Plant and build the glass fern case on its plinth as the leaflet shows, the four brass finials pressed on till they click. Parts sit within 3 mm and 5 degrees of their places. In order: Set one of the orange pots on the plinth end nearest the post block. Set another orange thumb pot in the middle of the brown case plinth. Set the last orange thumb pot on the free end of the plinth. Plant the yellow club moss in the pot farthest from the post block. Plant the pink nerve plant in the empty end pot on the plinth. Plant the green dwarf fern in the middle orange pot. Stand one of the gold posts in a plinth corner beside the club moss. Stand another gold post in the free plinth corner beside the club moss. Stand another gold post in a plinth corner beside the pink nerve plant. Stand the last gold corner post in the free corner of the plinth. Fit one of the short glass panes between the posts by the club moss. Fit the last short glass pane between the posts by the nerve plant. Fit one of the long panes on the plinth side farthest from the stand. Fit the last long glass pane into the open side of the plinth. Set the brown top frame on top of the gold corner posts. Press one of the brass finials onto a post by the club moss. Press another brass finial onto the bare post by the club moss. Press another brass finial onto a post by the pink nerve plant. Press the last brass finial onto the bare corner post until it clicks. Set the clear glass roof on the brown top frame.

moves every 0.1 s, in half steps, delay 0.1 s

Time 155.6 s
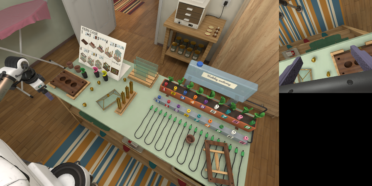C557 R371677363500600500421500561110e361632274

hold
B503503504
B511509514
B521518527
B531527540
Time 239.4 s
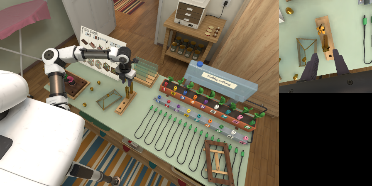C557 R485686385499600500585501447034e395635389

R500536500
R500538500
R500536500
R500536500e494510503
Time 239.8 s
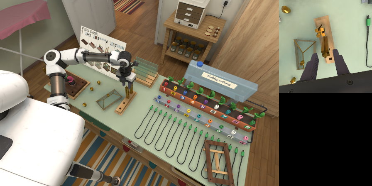C557 R485694385499600500585501447034e395639390

R500534500
R500528500
R500516500
hold
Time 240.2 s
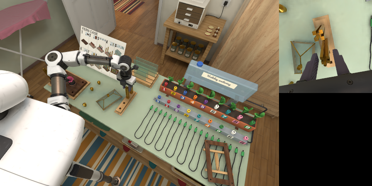C557 R485699385499600500585501447034e395641391

hold
hold
R500500500500500500466
hold
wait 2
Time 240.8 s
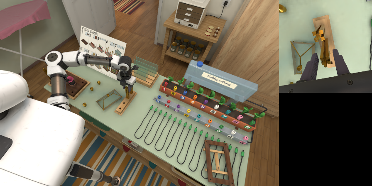C557 R485699385499600500585501447025e395641391

hold
hold
R500482500
R498450500
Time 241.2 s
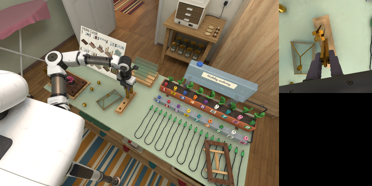C557 R485698385499600500585501447018e395641391

R490422502e488462486
R474406502e476456480
R450412506e458468476
R425434510e430484471
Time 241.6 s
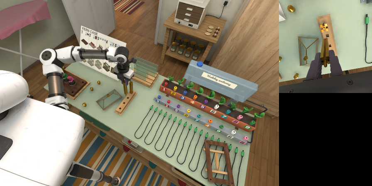C557 R477678386499600501585501448018e390633387

R405464513e411500466
R395490513e403516463
R393506513e402528459
R393512513e405530453
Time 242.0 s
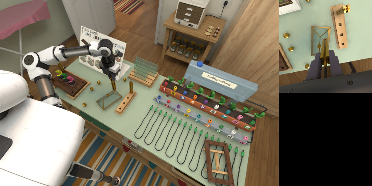C557 R455677389499600500585501448018e370636379

R391512516e408528444
R391512516e409504426
R393514513e416502420
R393516513e423522425
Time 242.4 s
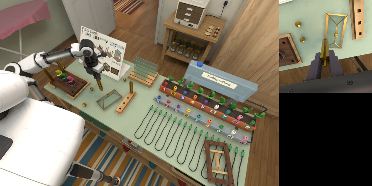C557 R435679392499600500585501448018e351639364

R393520513e430518420
R393522515e439502413
R393520513e446514418
R393520513e454530426
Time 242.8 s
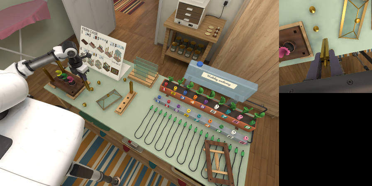C557 R412684394499600500585501447018e337643347

R395522515e459538432
R395522515e467532436
R405522511e475530445
R422520509e483524458
